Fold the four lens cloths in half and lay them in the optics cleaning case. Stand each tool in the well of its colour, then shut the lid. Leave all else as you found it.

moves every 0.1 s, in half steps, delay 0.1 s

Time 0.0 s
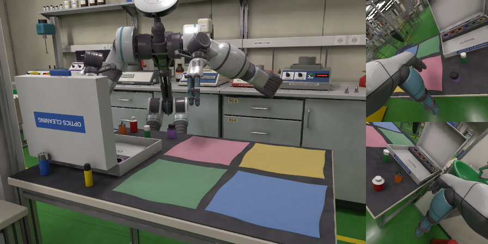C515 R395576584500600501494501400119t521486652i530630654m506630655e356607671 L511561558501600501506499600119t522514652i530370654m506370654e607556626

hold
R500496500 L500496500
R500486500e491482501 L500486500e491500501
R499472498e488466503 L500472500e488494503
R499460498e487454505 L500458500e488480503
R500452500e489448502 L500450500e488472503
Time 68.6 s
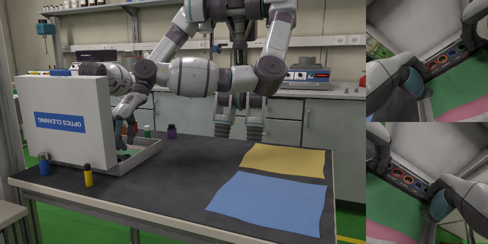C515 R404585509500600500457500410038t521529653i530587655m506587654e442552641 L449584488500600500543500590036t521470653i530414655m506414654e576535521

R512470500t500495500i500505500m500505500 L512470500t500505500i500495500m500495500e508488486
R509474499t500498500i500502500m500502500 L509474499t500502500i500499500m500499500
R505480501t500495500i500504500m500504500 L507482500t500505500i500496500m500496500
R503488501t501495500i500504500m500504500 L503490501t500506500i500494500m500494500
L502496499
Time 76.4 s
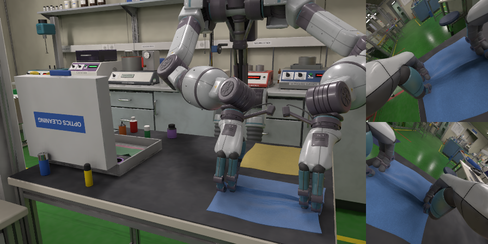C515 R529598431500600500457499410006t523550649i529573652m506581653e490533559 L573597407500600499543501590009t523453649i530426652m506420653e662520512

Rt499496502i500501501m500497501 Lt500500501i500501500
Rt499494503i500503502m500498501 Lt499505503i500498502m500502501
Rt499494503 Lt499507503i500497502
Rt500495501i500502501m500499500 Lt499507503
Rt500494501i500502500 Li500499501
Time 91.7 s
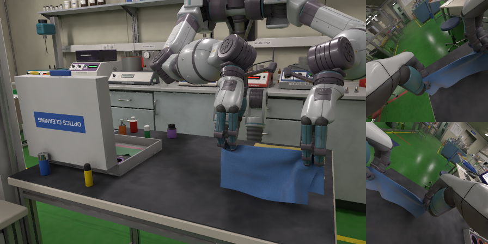C515 R529568431500600500457500410000t522553651i531570654m506568652e484525556 L573570410500600500543500590000t523448651i529430654m506431653e669510511

R498472508 L501464509
R498470515 L499462514
R497468523 L497462523
R496468525 L496464525
R496468525e478494506 L496466525
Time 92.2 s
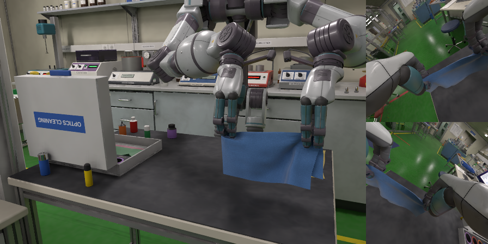C515 R529561434500600500457500410000t522553651i531570654m506568652e481524557 L573561412500600500543500590000t523448651i529430654m506431653e672507511

R497474523 L497472523
R496480516 L498480515
R499490510 L498490508
L499496503
hold
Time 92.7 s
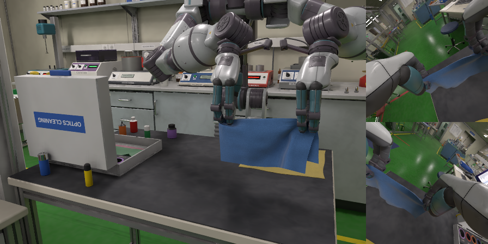C515 R528554440500600499457499410000t522553651i531570654m506568652e476524558 L573554418500600500543500590000t523448651i529430654m506431653e675505512

hold
hold
R501500502
hold
hold
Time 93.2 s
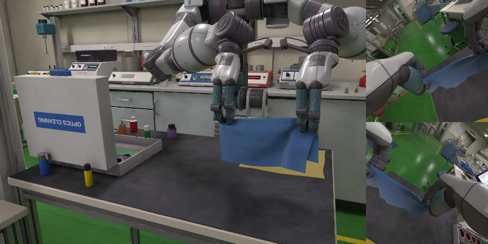C515 R528554440500600500457500410000t522553651i531570654m506568652e476524558 L573553418500600500543500590000t523448651i529430654m506431653e675505512

hold
hold
hold
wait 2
R493500504 L494500506
R486498511 L486500511
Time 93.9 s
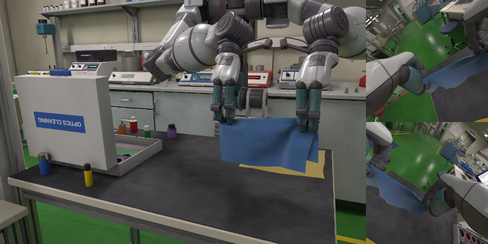C515 R528554440500600500457500410000t522553651i531570654m506568652e476524558 L573553418500600500543500590000t523448651i529430654m506431653e675505512

R473498518 L474500520
R462496527 L464498526
R453496535 L453498535
R443496541e445506537 L446496542e479508492
R439496546 L440498547e475508489
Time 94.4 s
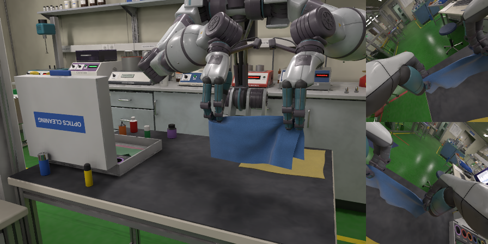C515 R522553445500600500457500410000t522553651i531570654m506568652e469526564 L566553423500600500543500590000t523448651i529430654m506431653e672507511

R434494549 L434496549
R433496551 L433498551
R430496551 L433496551
R432496550 L435498550
R435498550e445498553 L436500549
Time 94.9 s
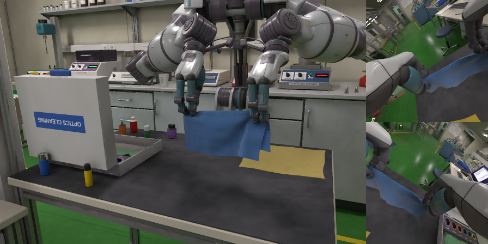C515 R503552459500600499457499410000t522553651i531570654m506568652e454528577 L548552437500600500543500590000t523448651i529430654m506431653e664511508

R436498549e445494553 L436498549
R436498549 L437498551
R434500553 L435500555e454516490
R430498555 L433500556e450514490
R428496559 L430498558e444516491
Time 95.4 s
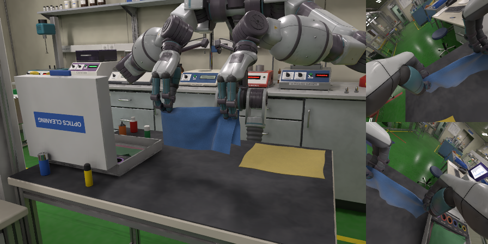C515 R485551473500600499457499410000t522553651i531570654m506568652e440528592 L530552451500600500543500590000t523448651i529430654m506431653e652516506

R427498562 L427498562e439520494
R426500563 L425500565e434520495
R426500563 L424498564e431520497
R426498563 L426498563e429518498
R426500563502500499500 L427500564e427516499
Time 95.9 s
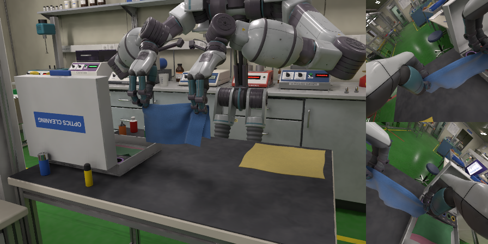C515 R466551489500600499457499410000t522553651i531570654m506568652e426525613 L511552468500600500543500590000t523448651i529430654m506431653e635521504

R427498562 L428498563e428516501
R429498561 L429498561e428514503
R434498558 L434500558e431512506
R437500554 L438500556e434510506
R440500552 L443502552
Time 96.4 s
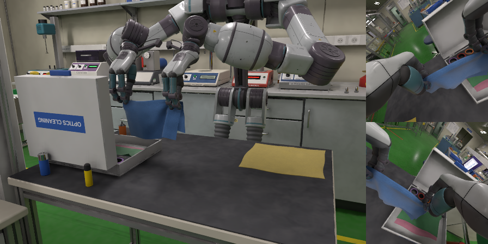C515 R446550506500600500457500410000t522553651i531570654m506568652e416519635 L492552484500600500543500590000t523448651i529430654m506431653e615525505

R444502547 L444500547
R448500545 L448500545
R448502542 L449502544
R448506542 L449504544e447504513
R448506542 L448506542e447502513
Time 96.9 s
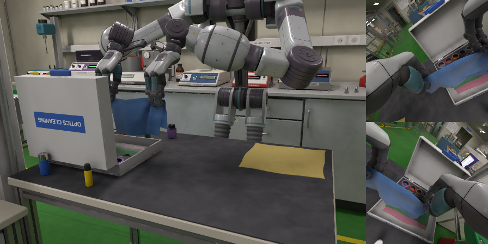C515 R431551518500600500457500410000t522553651i531570654m506568652e411510653 L477552497500600500543500590000t523448651i529430654m506431653e599528508

R450508541 L451508538e450502513
R453512539 L455510538e454506516
R459512533 L459510533e461506516
R466512529 L467512531e467506515
R478514525 L479514524
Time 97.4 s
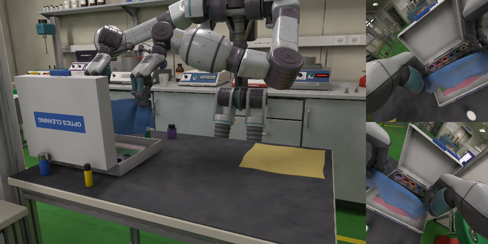C515 R419553529500600500457500410000t522553651i531570654m506568652e408501666 L464554508500600500543500590000t523448651i529430654m506431653e585528512

R488514519 L488514519
R495516512 L495516512
R501520509 L502520511
R503524510 L503526510
R503526510 L503528510
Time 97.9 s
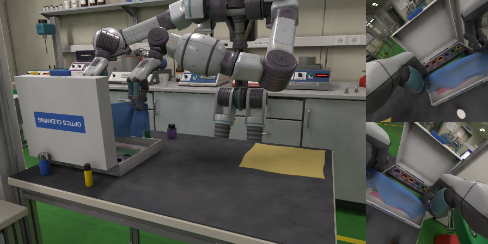C515 R416557534500600500457500410000t522553651i531570654m506568652e408498672 L461559512500600500543500590000t523448651i529430654m506431653e582531515

R503528510 L502528508
R502526508 L504524507
R502520503 L502518503
R501514502 L501514502
R501508502 L501508502
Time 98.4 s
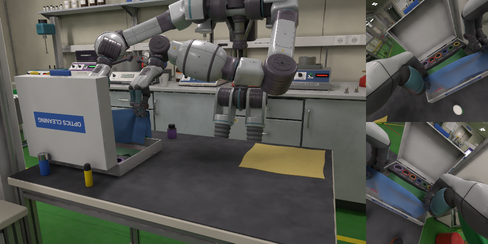C515 R416563536500600500457500410000t522553651i531570654m506568652e409499673 L462565514500600500543500590000t523448651i529430654m506431653e584534517

hold
hold
hold
hold
hold
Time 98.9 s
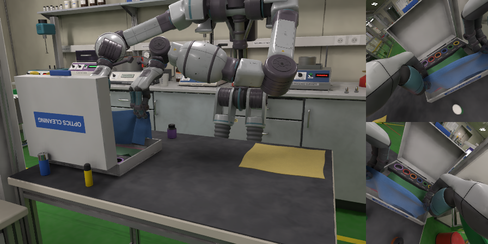C515 R416565536500600500457500410000t522553651i531570654m506568652e409500674 L462566515500600500543500590000t523448651i529430654m506431653e584535517

hold
hold
hold
hold
R498504497 L498504497
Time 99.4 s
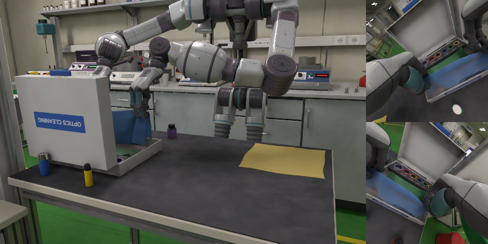C515 R416565536500600500457500410000t522553651i531570654m506568652e409500674 L462566515500600500543500590000t523448651i529430654m506431653e584535517

R498508492 L498508492
R495514487 L496514489
R493516483 L494516485e502496496
R490518483 L491518485
R492520482 L492518482
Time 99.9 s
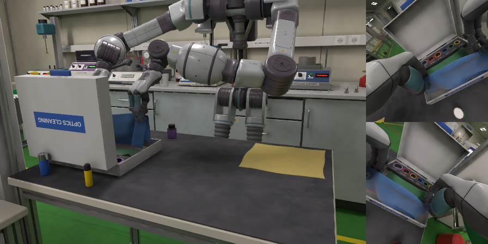C515 R415568533500600500457500410000t522553651i531570654m506568652e409503671 L461569512500600500543500590000t523448651i529430654m506431653e584535517

R492520482e501512483 L493520483
R492518482 L494516485
R492518482 L493516483
R492520482 L493518483
R492520482 L493518483
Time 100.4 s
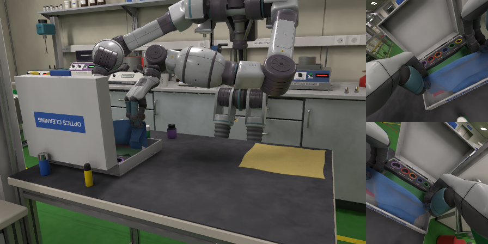C515 R413573528500600500457500410000t522553651i531570654m506568652e410507667 L458574507501600500543500590000t523448651i529430654m506431653e584535518

R492518482 L491516485
R492518482 L492516482
R492518482 L493518483
R492518482 L493516483
R490516483 L493516483
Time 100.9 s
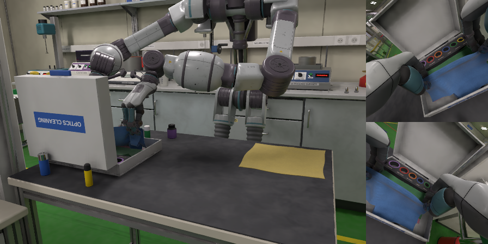C515 R411578523500600500457500410000t522553651i531570654m506568652e412512662 L456579503501600500543500590000t523448651i529430654m506431653e583535518

R492514482 L493514483
R492516482 L493514483e496496498
R492516482 L493514483e498494497
R492514482 L493514483
R493514483 L494514485
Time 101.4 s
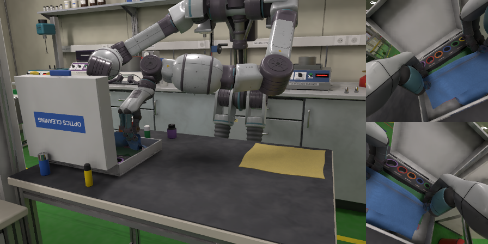C515 R408582519500600500457500410000t522553651i531570654m506568652e413515657 L454582499501600500543500590000t523448651i529430654m506431653e581534518

R491512485 L494512485
R493510483 L494510485
R493510483 L494508485
R494512485 L495510487
R494510485 L494508490
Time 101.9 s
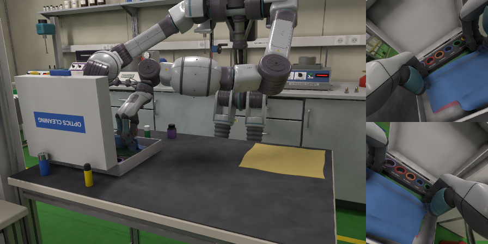C515 R406586514500600500457500410000t522553651i531570654m506568652e415518653 L452586494501600500543500590000t523448651i529430654m506431653e580534519

R494508490 L495506491
R496506493 L496504493
R498502497 L498502497
hold
hold
hold
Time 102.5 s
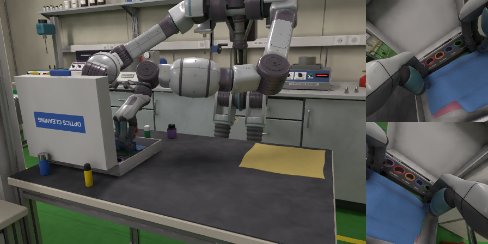C515 R405587512500600500457500410000t522553651i531570654m506568652e415520650 L451587493500600500543500590000t523448651i529430654m506431653e578534519

R502498503 L502498503498500501500
R504494507 L504494507
R505486513502500499500 L505488513496500500500
R508480518 L508482518494500501500
R510478522503500498500 L510480522494500501500
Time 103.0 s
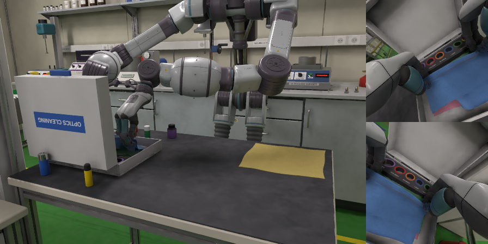C515 R406586513500600500457500410000t522553651i531570654m506568652e415519651 L452586494500600498543502590000t523448651i529430654m506431653e580534519

R510478524 L512478523493500500500e508496493
R512474523 L509476523493500500500
R512474523503500498500 L509476523493500500500
R510474524 L512478523492500498500
R510472522503500498500 L512474523492500498500
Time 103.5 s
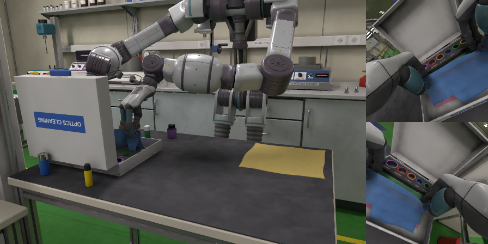C515 R409579520502600503457503410000t522553651i531570654m506568652e413514657 L455579500499600490543509590000t523448651i529430654m506431653e582534518

R512472523 L510470524492500498500
R512470523503500498500 L511470526492500498500
R512468523 L510470524491500496500
R509468523504500500500 L510472524492500495500e493488492
R509468520 L508470521492500495500
